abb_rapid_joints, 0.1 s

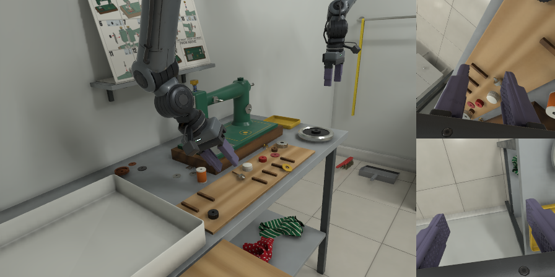R joints 61 84 -124 129 -35 -36 116, 158 -365 181, 0 0 -100, 0 100 0, 94. L joints -12 78 -46 97 -48 11 26, 117 402 119, -26 -47 -84, 85 30 -43, 40. Torso joints 617. Base. Camera -324 904 449, 66 -66 -36, -73 -68 -7
T_ROB_R: MoveAbsJ [61.3,84.4,-123.7,129.3,-35.4,-36.4,116.4], vmax, fine, tool0;
T_ROB_R: g_MoveTo 94.0;
T_ROB_L: MoveAbsJ [-11.9,77.5,-46.3,97.2,-47.5,11.0,26.3], vmax, fine, tool0;
T_ROB_L: g_MoveTo 40.1;
Set_torso [617.4];
Set_base [0.0,0.0,0.0];

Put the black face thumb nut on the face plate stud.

T_ROB_L: MoveAbsJ [-16.1,80.4,-46.3,100.5,-39.6,4.6,32.5], vmax, fine, tool0;
Set_base [0.1,0.0,0.0];
